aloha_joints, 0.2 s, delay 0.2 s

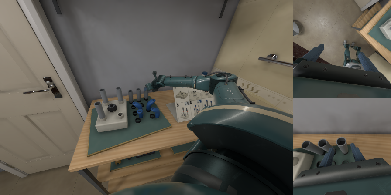R joints 80 73 -96 82 56 -31 -137, 604 -519 147, 75 -15 -64, -20 -98 0, 53. L joints -23 143 40 74 136 -105 20, 435 323 496, 0 0 -100, 0 -100 0, 110. Torso joints 468. Base. Head -41 36. Camera 95 -58 550, 61 -53 -58, -66 -75 0
[-0.393, 2.493, 0.697, 1.291, 2.367, -1.839, 0.344, 1.00, 1.403, 1.266, -1.675, 1.437, 0.978, -0.539, -2.387, 0.48, 0.468, 0.000, 0.000, 0.000, -0.716, 0.622]

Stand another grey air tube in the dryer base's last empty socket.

[-0.393, 2.493, 0.697, 1.291, 2.367, -1.839, 0.344, 1.00, 1.363, 1.157, -1.686, 1.266, 1.028, -0.463, -2.426, 0.48, 0.468, 0.000, 0.000, 0.000, -0.715, 0.622]
